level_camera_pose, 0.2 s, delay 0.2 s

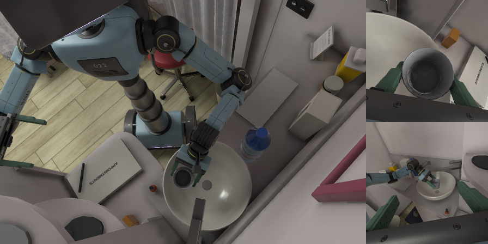R -478 584 160, 95 30 -11, -11 -1 -99, 110. L -102 884 94, -42 72 -56, -88 -19 43, 77. Camera 1134, -11 94 33, 99 12 0
R381646290595530489489499401110 L475721273458572444412481543077

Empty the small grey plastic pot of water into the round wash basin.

R380646290 L476724273458573445409462518074
